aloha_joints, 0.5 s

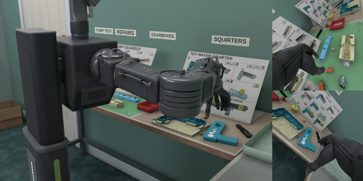R joints 93 98 -93 134 75 -56 25, 399 -335 960, 0 0 -100, 97 26 0, 81, tips 13 -10 103, 18 89 104, 3 90 105, -11 90 102, -24 88 86. L joints 89 101 -98 99 117 -55 -40, 394 475 912, -7 -10 -99, -86 50 1, 20, tips 13 -17 104, 13 -62 105, 5 -36 62, -8 -34 55, -18 -33 50. Torso joints 679. Base. Camera -367 -953 1323, 55 79 -29, 82 -57 -1
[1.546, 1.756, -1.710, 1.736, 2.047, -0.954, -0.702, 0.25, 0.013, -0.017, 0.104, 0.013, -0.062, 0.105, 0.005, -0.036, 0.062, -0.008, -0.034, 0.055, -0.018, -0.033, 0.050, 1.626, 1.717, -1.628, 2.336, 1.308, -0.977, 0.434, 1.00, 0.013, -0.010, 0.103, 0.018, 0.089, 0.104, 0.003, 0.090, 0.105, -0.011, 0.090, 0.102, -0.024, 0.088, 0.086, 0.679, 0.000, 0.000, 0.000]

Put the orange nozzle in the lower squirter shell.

[1.477, 1.572, -1.824, 1.209, 2.404, -1.149, -1.277, 0.34, 0.012, -0.011, 0.104, 0.012, -0.067, 0.105, 0.005, -0.037, 0.063, -0.008, -0.034, 0.055, -0.018, -0.033, 0.050, 1.626, 1.718, -1.627, 2.337, 1.308, -0.978, 0.434, 1.00, 0.013, -0.010, 0.103, 0.018, 0.089, 0.104, 0.003, 0.090, 0.105, -0.011, 0.090, 0.102, -0.024, 0.088, 0.086, 0.679, 0.000, 0.000, 0.000]
